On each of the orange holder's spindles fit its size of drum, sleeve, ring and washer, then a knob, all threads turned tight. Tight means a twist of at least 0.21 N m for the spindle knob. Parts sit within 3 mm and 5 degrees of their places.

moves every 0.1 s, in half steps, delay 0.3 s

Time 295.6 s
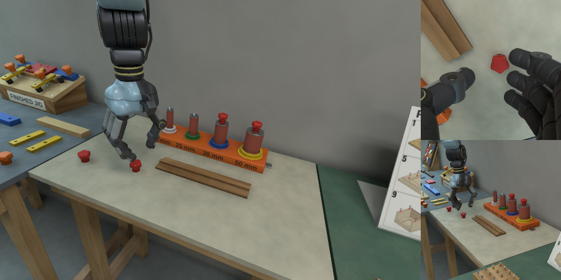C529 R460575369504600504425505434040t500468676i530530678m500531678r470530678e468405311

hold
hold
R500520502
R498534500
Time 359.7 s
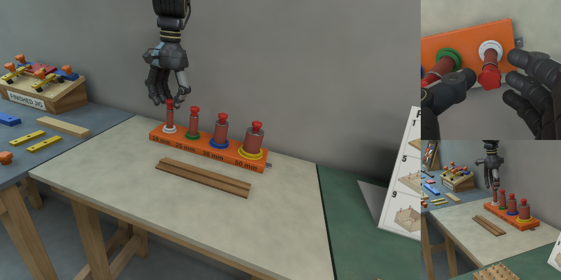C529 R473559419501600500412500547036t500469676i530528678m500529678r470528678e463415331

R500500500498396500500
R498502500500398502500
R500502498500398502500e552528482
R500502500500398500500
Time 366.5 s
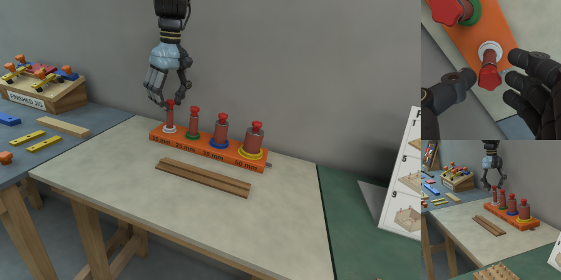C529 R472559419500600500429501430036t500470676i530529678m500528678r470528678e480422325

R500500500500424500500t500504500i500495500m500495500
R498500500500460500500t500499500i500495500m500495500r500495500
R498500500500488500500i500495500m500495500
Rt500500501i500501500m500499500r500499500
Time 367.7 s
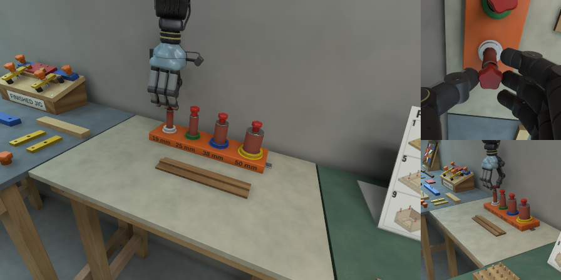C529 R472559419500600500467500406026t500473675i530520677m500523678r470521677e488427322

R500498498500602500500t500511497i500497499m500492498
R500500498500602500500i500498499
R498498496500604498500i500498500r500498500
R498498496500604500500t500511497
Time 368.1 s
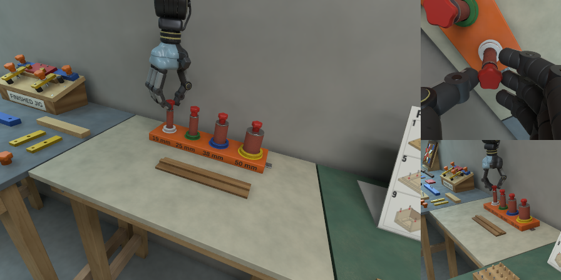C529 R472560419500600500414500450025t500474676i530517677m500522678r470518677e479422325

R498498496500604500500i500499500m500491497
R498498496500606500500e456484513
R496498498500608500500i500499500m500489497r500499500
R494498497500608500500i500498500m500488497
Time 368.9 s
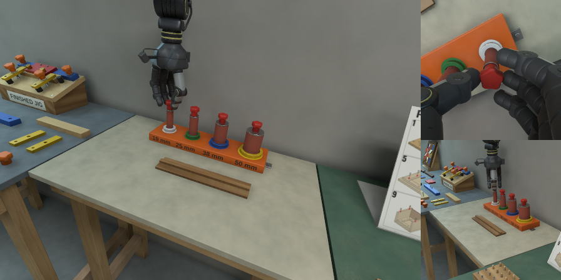C529 R473560419500600500434500575025t500476676i530515677m500524679r470516676e461414332

R494496501500608500500
R494496501500606500500
R494496501500606500500
R496496502502606500500
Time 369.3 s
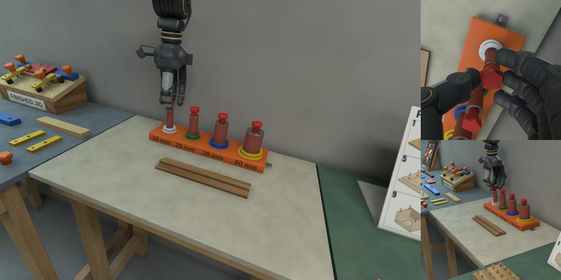C529 R473560419500600500512500599025t500476676i530513676m500524679r470515676e451412336

R496496503502606500500t500509497
R496496503500606500500
R496496503500608502500i500501500e460502517
R496496503502594502500t500506498m500492498
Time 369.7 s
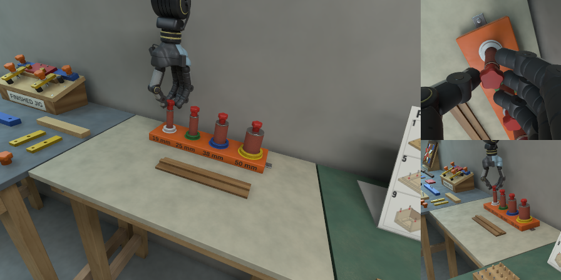C529 R473560419500600501576499565025t500476676i530513676m500524679r470515676e442411339

R498496502502556500500t500501500i500501500m500498500
R498498502500516500500t500499500m500500499
Rm500500499r500501500
R500500500500482500500t500498500i500501500m500500499r500502500
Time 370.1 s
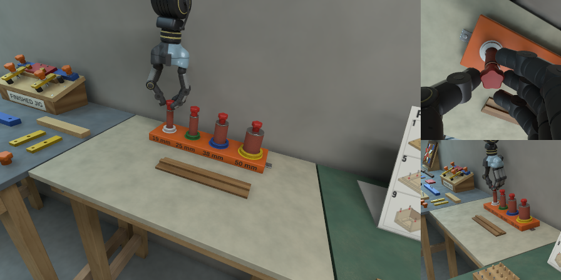C529 R473560419500600500600500507025t500476676i530514676m500525680r470515676e434411342

R500500500500448500500t500498500i500502500
R500500500500414498500t500496500i500504500m500503500r500505500
R500500500498396500500t500494500i500511501m500505499r500510501
R500500498498394500500t500495500i500511501m500503499r500510501
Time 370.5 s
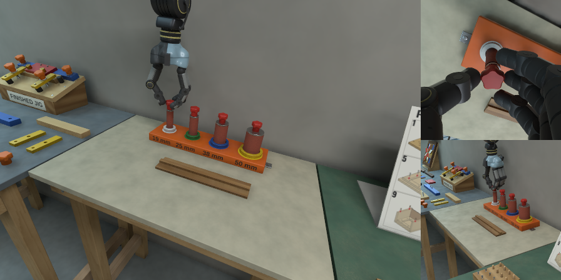C529 R472560419500600501600500507029t500475676i530515677m500527680r470516676e433411343

R500500498500394500500t500497500i500509501m500501499r500508501
R500500498500394500500i500505501m500499500r500504501
R500500500500394500500m500499500
R500502500498394500500e551506482
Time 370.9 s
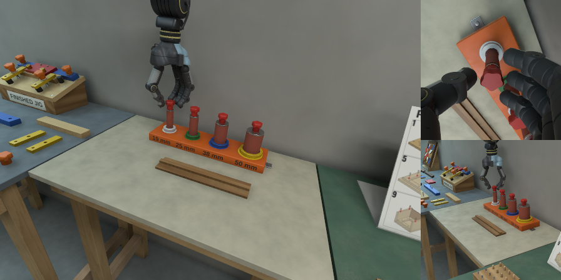C529 R472560419500600500571500571038t500469676i530525677m500530679r470525677e441411340

R502502500500396500500i500501500r500501500
R502500498500396500500
R500498500500394500500
R498500500498394500500
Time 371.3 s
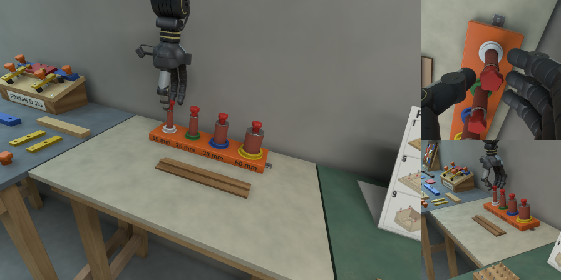C529 R472560419500600500504500600037t500469676i530528678m500529679r470528678e450412336

R500500500498396500500
R500502498498396500500
R500500500500394500500
R500500498500394500500e553518480
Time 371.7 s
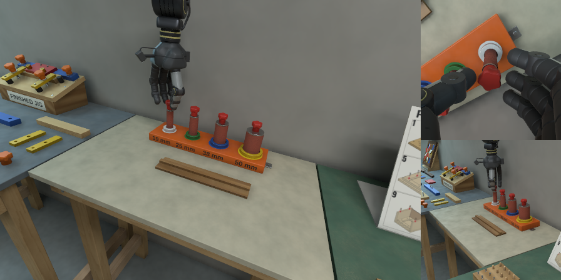C529 R472559419500600500435500576037t500469676i530528678m500529679r470529678e459413333

R500502500500394500500
R500502500498396500500
R500500500498396500500
R500500500500398500500
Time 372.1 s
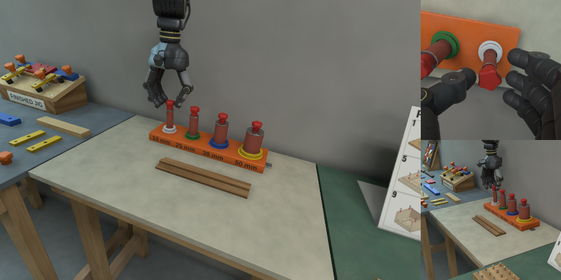C529 R472559419500600500401500512037t500469676i530528678m500529679r470529678e468416329

R502500498500400502500
R500502498498400502500
R500502500498400500500t500502500i500498500m500497500r500499500
R498502500500400500500t500506500i500495500m500494500r500495500e546532485
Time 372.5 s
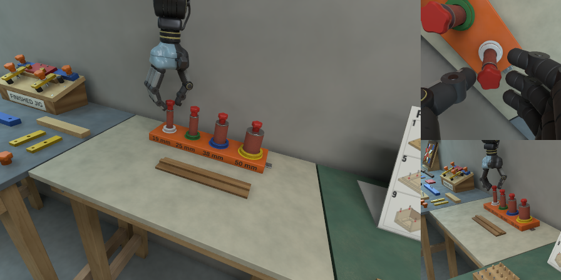C529 R472559419500600501418501443037t500469676i530528678m500529679r470529678e478421326

R500500500500402500500m500494500
R500500500500422500500t500506500i500495500m500494499r500495500
R498500500500460500500t500500499i500495500m500494499r500495500
Ri500495500r500495500
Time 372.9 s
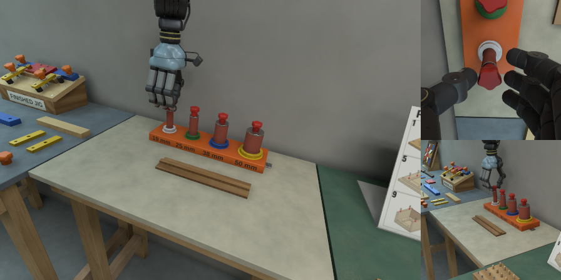C529 R472559419500600500466500406033t500470676i530527678m500527679r470528678e486426323

R500500498500500500500t500504499i500499500m500499500r500500499
R500500500t500510498i500499499m500498499r500499499
R500500500500506500500t500514496i500498498m500496498r500498498
R500500500500538500500t500514496i500496498m500494498r500497499
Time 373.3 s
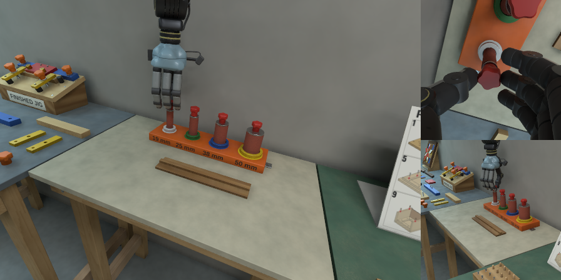C529 R472559419500600500500500400027t500472676i530520678m500522678r470521678e491430321

R500500498500574500500t500512496m500493498r500497499
R498500498500596500500r500498500
R498500496500602500500m500492498e460472511
R498500496502604500500
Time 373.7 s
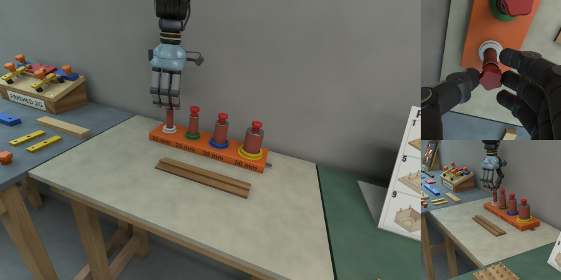C529 R472560419500600500484500401024t500476676i530518676m500523678r470519676e490429322

R498498496502606500500
R498498496500604500500
R498498496500604500500
R498498496500604500500
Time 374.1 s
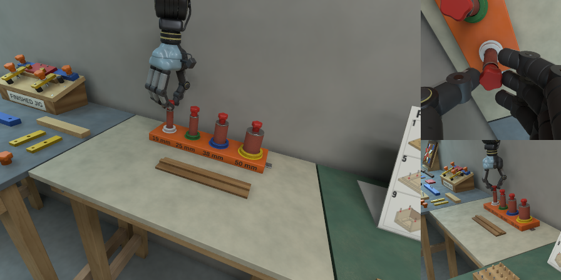C529 R473560419500600501424501435024t500476676i530517676m500523678r470518676e482423325

R497498496500606500500
R496498498500606500500
R496498498500608500500
R496496498500608500500
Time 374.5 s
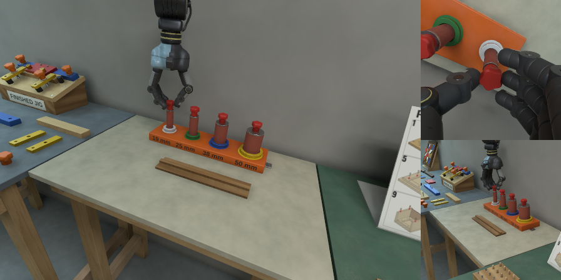C529 R473560419500600501400500501024t500476676i530517676m500523678r470518676e472418328

R496496498500608500500e456484515
R494496497500608500500i500499500m500490497r500499500
R494496499502610500500
R494496499502610500500
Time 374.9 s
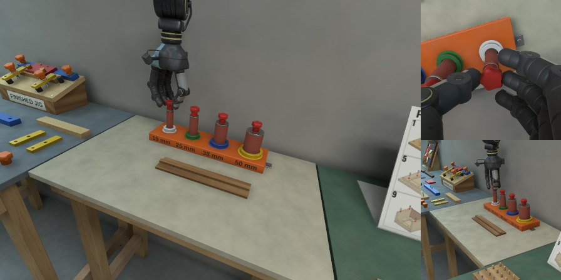C529 R473560419500600500427500568024t500476676i530517676m500523678r470518676e463415331

R494496501500608500500
R496496502500608500500
R496496502500608500500
R496496502502608500500
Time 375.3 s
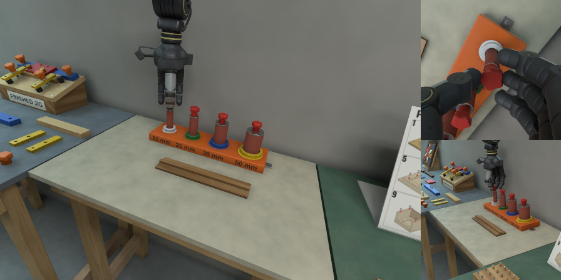C529 R473560419500600501493499600024t500477676i530516676m500524679r470517676e454412335

R496496503500608500500
R496494503500608500500
R496494503500608500500
R498494504502608500500
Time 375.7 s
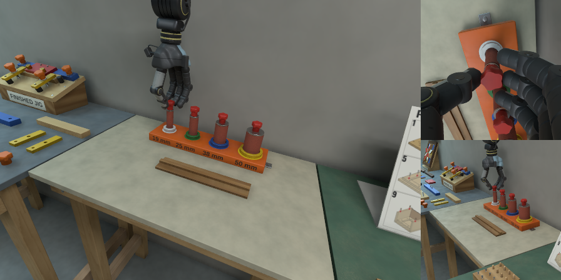C529 R473560419500600501562499578024t500477676i530516676m500524679r470517676e445411338

R498496504502596500500t500506498m500492498e466502512
R500496502502558500500t500501500m500498500
R500496502500518500500t500499500m500500499
R500496502t500499500i500501500m500500499r500501500
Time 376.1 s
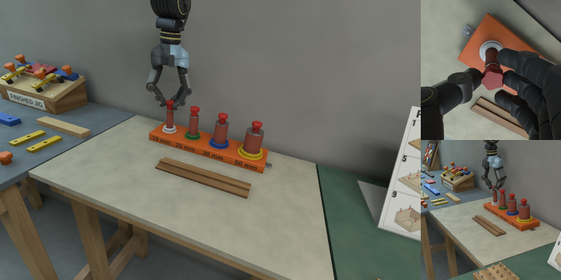C529 R472560419500600500599500516024t500477675i530516676m500525679r470517676e435411342

R500498502500484500500t500499499i500502500m500500499r500502500
R500498500500448500500t500498500m500501500
R500498498500414500500t500496500i500505500m500503500r500505500
R500500500500396500500t500494500i500509501m500504500r500508501
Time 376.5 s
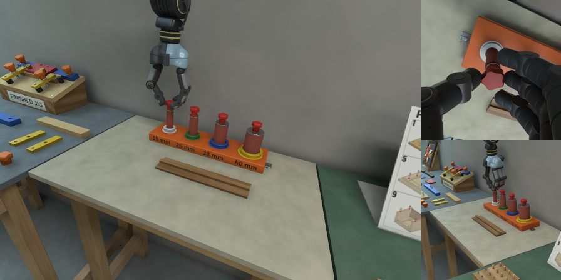C529 R472560419500600500600500501027t500476676i530516676m500527679r470517676e433412343

R500502500500394500500i500509501m500503499r500508501
R500502498500394500500i500507501m500500499r500506501
R500500498498396500500i500504501r500504501
R500500498498394500500
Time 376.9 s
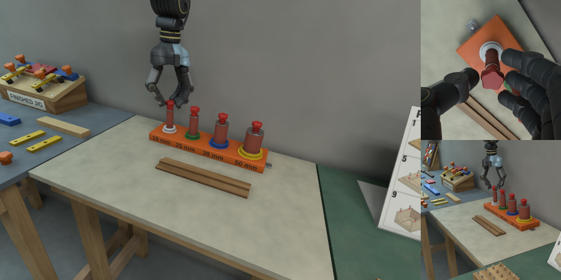C529 R472560419500600500582500557034t500472676i530522676m500529679r470523677e439411340

R500500500500394500500i500502501
R502500500500394500500
R502500500500396500500
R500500500500396500500e551510482
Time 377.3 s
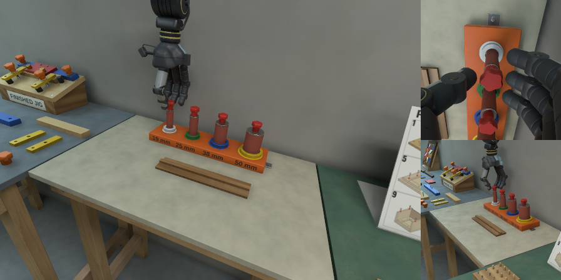C529 R472560419500600500522500598036t500470675i530527677m500529678r470528678e447411337

R500500500498396500500
R500500498498394500500
R500502500500394500500
R500502500500394500500
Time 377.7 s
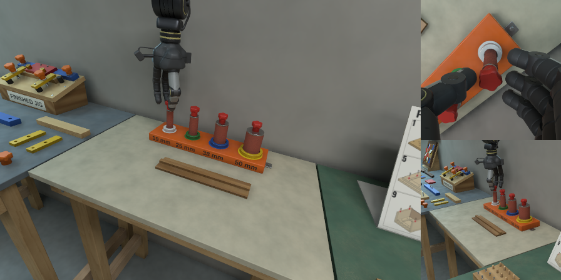C529 R472560419500600501451500587036t500470675i530528678m500529678r470528678e457413334

R500500498500396500500
R500500498498396500500e552522482
R500500500498394500500
R502500500500396500500
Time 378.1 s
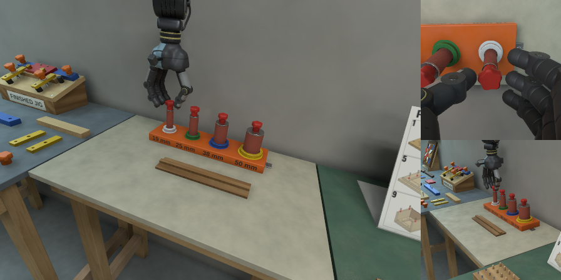C529 R473560419500600500405500530036t500470675i530528678m500529678r470528678e466415330

R500502500500398500500
R498502498498400500500
R498502500498398500500
R500500500500400502500t500501500i500498500m500498500r500499500
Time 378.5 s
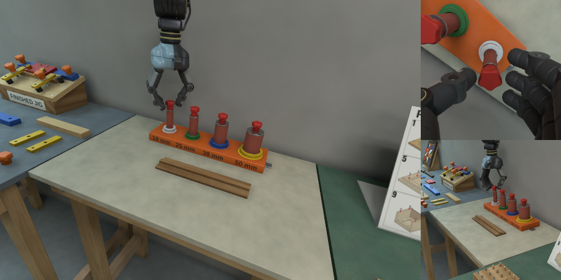C529 R473560419500600501409501459036t500470675i530528678m500529678r470528678e476420327

R500500500500400502500t500504500i500495500m500495500r500496500
R500500498500402500500m500492500e546536485
R498502500500424500500t500504500i500495500m500495500r500496500
R500502500500460500500t500499500i500495500m500495500r500496500
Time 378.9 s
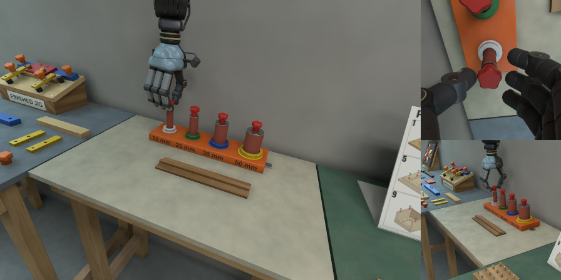C529 R472560419500600500457500409035t500470675i530528678m500528678r470528678e485425324

Ri500495500m500496500r500496500
R498500500m500499500r500496500
Rt500504499i500499500m500498499r500500499
R500500500500508500500t500509498i500499499m500496498r500499499
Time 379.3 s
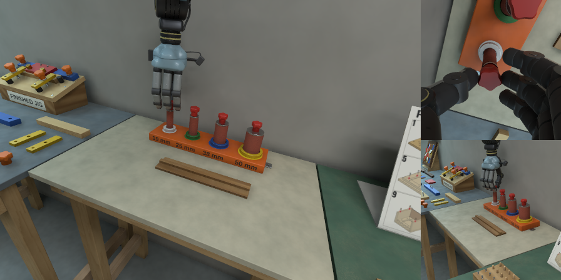C529 R473560419500600501500501400027t500472676i530522678m500523678r470523678e492430321

R500500500500538500500t500513497i500497498m500494498r500497499
R498500500500572500500t500512496i500496498m500493498
R498500498500594500500t500513496i500496499m500492498r500496499
R498500498500602500500t500515495i500496499m500490497r500496499
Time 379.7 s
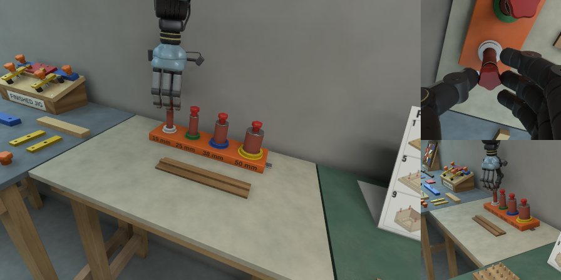C529 R472560419500600501496501400026t500473675i530519678m500522678r470521677e491430321

R500500496500604500500t500518493i500495498m500489496r500495498
R500498496500604500500t500521492i500495498m500487496r500495498
R498498496500604500500t500524490i500494498m500485495r500494498
R498498496500604500500e456476513
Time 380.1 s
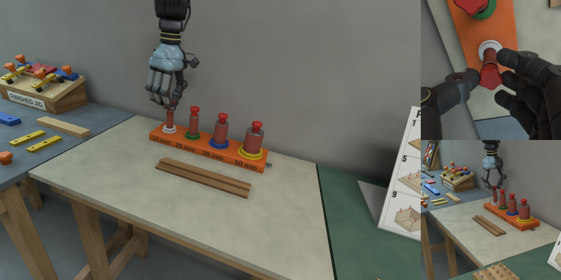C529 R472560419500600500437500422024t500475675i530514676m500522678r470516676e484425324

R497498494500604500500t500525490i500495499m500482494r500495499
R497498494500606500500m500481494r500496499
R495496495500608498500m500480493
R493496495500608498500m500479493
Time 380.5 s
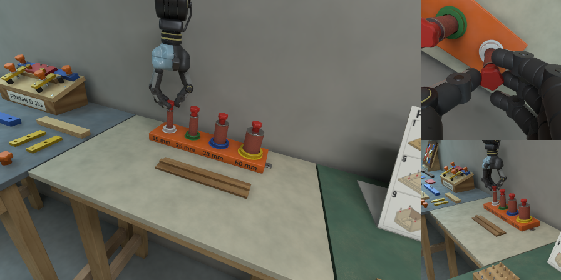C529 R473560420500600500401500483023t500477675i530508674m500523678r470510674e475420327

R492496497500608500500t500524490i500498500m500478493r500498500
R492496497500608500500
R492496499500608500500
R492496499500608500500t500524490m500476492
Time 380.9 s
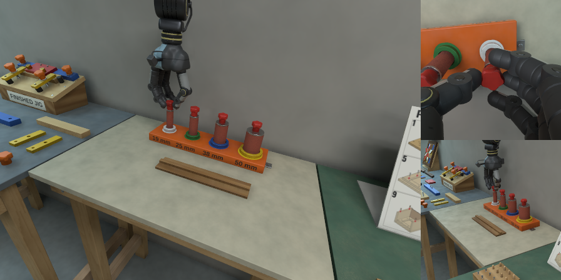C529 R473560419500600500416500554023t500478675i530506673m500523679r470507673e466416330

R492496501500608500500e456488517
R492496501500604500500e456490517
R492496503500598500500e456492517
R493496505500592500500e456494515
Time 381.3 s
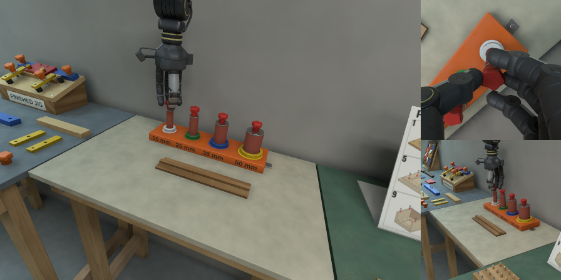C529 R473560419500600500475500597022t500479675i530504673m500524679r470506673e456413334

R495496505500592500500t500521491
R495496505500592500500
R497496506500594500500
R497496506500594500500t500519492i500501501r500501501
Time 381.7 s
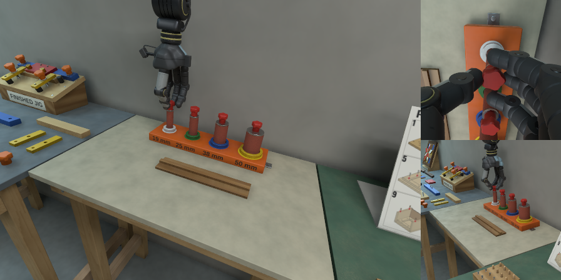C529 R473560418500600500540500592022t500479675i530504673m500525679r470506673e448411337

R500496504500594500500
R504498498500594500500t500517493
R507498495500594500500t500516493i500501500m500479493r500501500
R504498497500570500500t500515494m500475491
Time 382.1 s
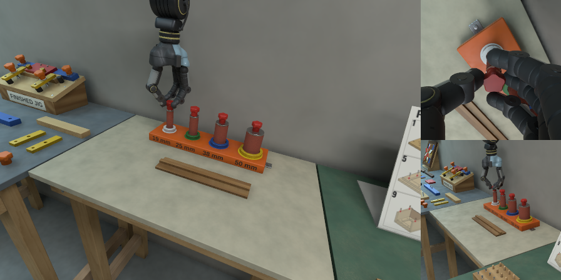C529 R471560420500600501586500550022t500481675i530505674m500526680r470506674e440411340

Ri500501500m500478492r500501500
R503500494498510500500m500475491
hold
hold
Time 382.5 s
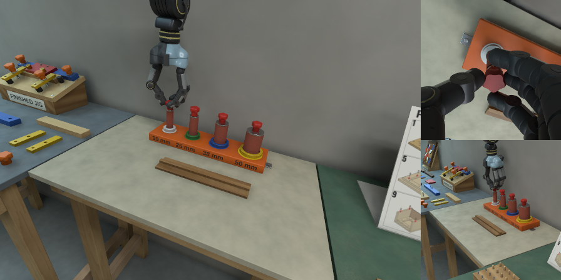C529 R472560420500600501600500500022t500480675i530506674m500526680r470507674e433411343

Rt500510496m500484495
R503498492t500502499m500496499
Rt500499500m500501500
Ri500501500r500501500
Rt500500499i500502500m500501500r500502500
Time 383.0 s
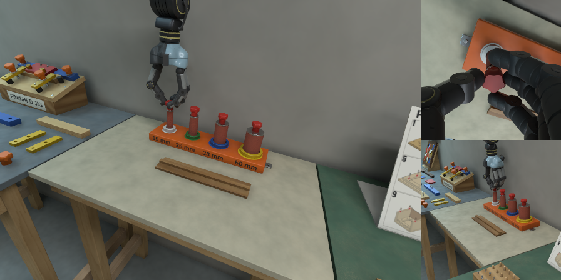C529 R472560420500600501600500499022t500480675i530506674m500526680r470507674e432412343

Rt500500499
R500500498t500498499i500504500m500504499r500504500
Rt500493500i500513502m500505499r500513502
Rt500488500i500520503m500506498r500518503
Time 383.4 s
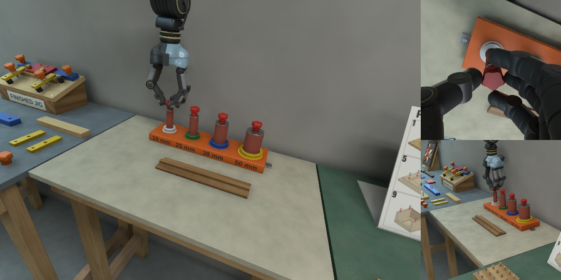C529 R472560419500600500600500498027t500477676i530507674m500528680r470508674e432412343

Ri500518503m500503498r500517503
Rt500495500i500512502m500500499r500511502
Ri500506501m500498499r500506501
Rt500501501i500503501m500498500
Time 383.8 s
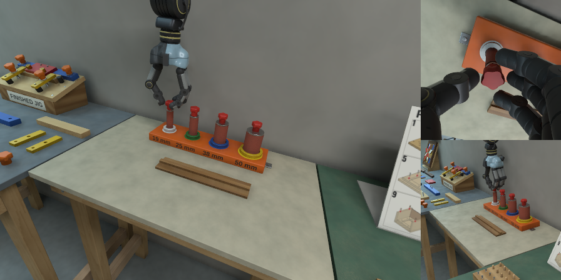C529 R472560419500600500600500498037t500471675i530517676m500532679r470518676e432412343

hold
hold
Rt500501500i500501500
hold
Ri500501500r500501501
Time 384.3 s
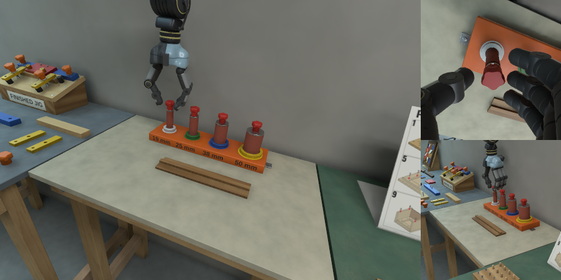C529 R472560419500600500600500498041t500467676i530530678m500531678r470530678e432412343

R500488500t500496500i500504500m500504500r500505501
R500472500t500493500i500508500m500507500r500508500
R499452494500488500500t500490500i500511500m500510500r500511500
R494440483500468500500t500488500i500512500m500511500r500512500
R490438469500448500500t500488500i500511500m500511500r500511500
R484446450500436500500
R479456437498430500500m500505500
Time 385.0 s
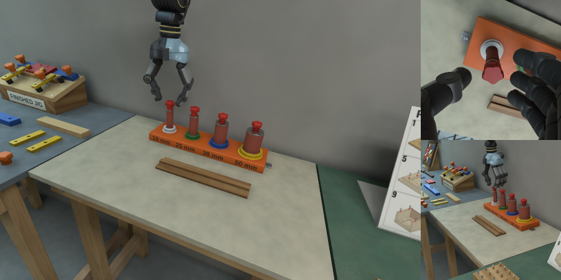C529 R472555419500600500600500501052t500462676i530537678m500537678r470537678e431409341

R476462433498428500500
R474466432498430500500r500501500
R476470431498432500500
R479476439498440500500
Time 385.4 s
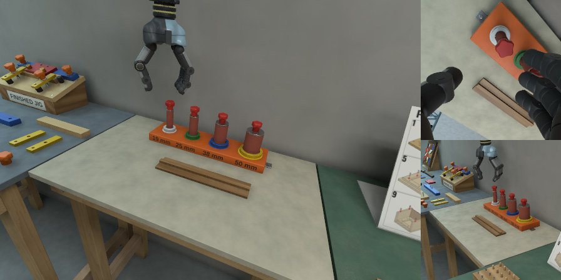C529 R469544410501600501591499541073t500451676i530547678m500547678r470547678e432400328

R484482452498452502500
R491490473498472502500
R497496490
hold
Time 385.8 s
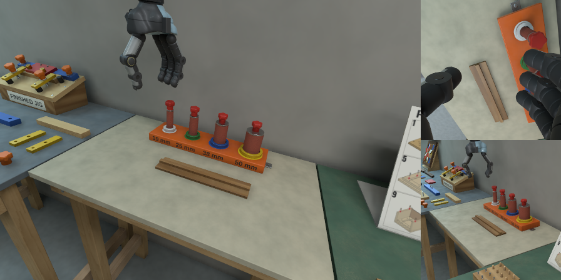C529 R464537396501600501562499578074t500450676i530548678m500548678r470548678e431392314

hold
R500500500500500500500
hold
hold
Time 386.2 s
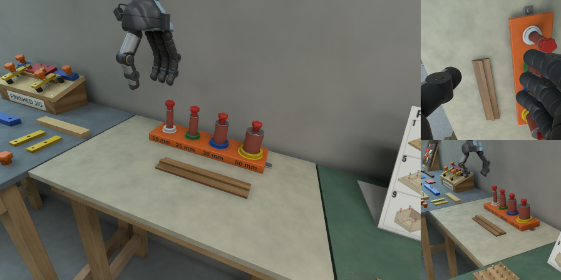C529 R463536393500600500552500586074t500450676i530548678m500548678r470548678e431391311

hold
hold
hold
hold
